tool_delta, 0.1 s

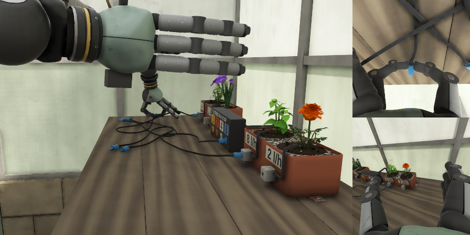R 33 -16 429, 86 7 50, 50 4 -87, 126, tips 0 -75 145, 23 74 147, 0 74 147, -23 74 147. L -93 256 1341, 11 96 26, -98 6 20, 6, tips 0 13 128, 23 -103 129, 0 -11 130, -23 -103 129. Base. Camera 1099, 0 19 98, 100 0 0

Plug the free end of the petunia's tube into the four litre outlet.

R500500500500500500500 L528475473504501511494t500477482i500499499m500535467r500499499 B500500500
